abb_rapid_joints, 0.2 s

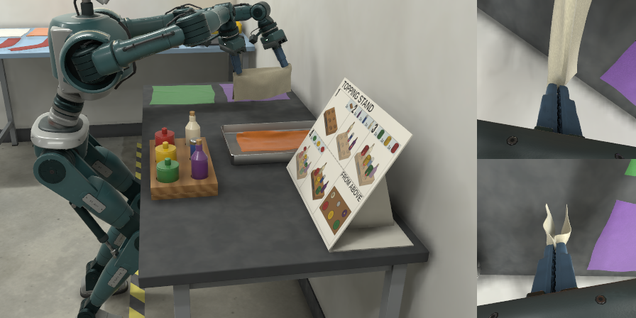R joints 109 10 -98 81 -82 78 51, 519 29 967, 24 10 -96, -34 94 2, 2. L joints 96 13 -85 43 88 -72 -133, 705 104 964, 40 -21 -89, -22 92 -32, 2. Torso joints 295. Base. Camera 221 -1770 1448, 15 90 -41, 99 -16 1
T_ROB_R: MoveAbsJ [108.9,10.4,-97.8,80.7,-82.1,78.4,50.6], vmax, fine, tool0;
T_ROB_R: g_MoveTo 2.0;
T_ROB_L: MoveAbsJ [96.0,13.2,-84.7,43.2,87.9,-71.7,-132.8], vmax, fine, tool0;
T_ROB_L: g_MoveTo 2.0;
Set_torso [294.8];
Set_base [0.0,0.0,0.0];

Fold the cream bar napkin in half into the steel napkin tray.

T_ROB_R: MoveAbsJ [108.9,10.3,-97.8,80.7,-81.9,78.5,50.6], vmax, fine, tool0;
T_ROB_R: g_MoveTo 2.9;
T_ROB_L: MoveAbsJ [96.0,13.1,-84.7,43.2,87.8,-71.6,-132.7], vmax, fine, tool0;
T_ROB_L: g_MoveTo 2.7;
